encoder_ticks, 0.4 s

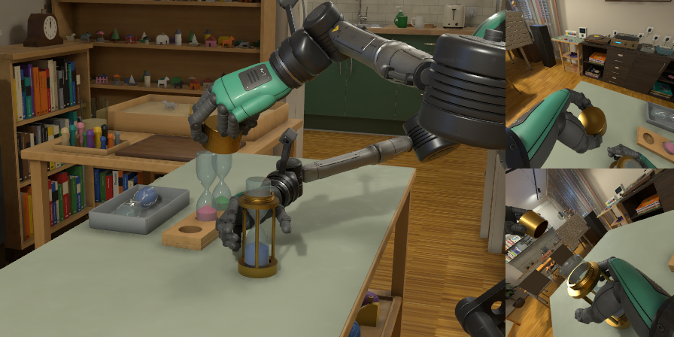R joints 28 54 -37 97 138 -38 -8, 496 -112 84, -21 95 -23, 98 22 0, 78, tips 15 4 124, 21 102 126, 4 91 125, -12 91 122, -27 84 111. L joints 107 36 -87 113 54 -72 120, 555 -22 267, 23 -56 -80, -92 -40 2, 50, tips 15 -14 124, 23 -79 125, 6 -79 125, -10 -43 56, -22 -41 51. Torso joints 213. Base. Camera 522 1044 477, -1 -97 -24, -100 1 1
2364,2662,1625,3147,3614,1621,1954,78,15,4,124,21,102,126,4,91,125,-12,91,122,-27,84,111,3264,2456,1060,3329,2657,1229,3411,50,15,-14,124,23,-79,125,6,-79,125,-10,-43,56,-22,-41,51,213,0,0,2048

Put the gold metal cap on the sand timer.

2364,2655,1618,3148,3607,1630,1954,68,15,10,124,21,104,125,4,83,125,-12,83,122,-27,86,109,3277,2349,1035,3294,2656,1118,3489,35,17,-38,119,22,-67,123,6,-68,122,-11,-43,56,-21,-41,51,215,0,0,2048
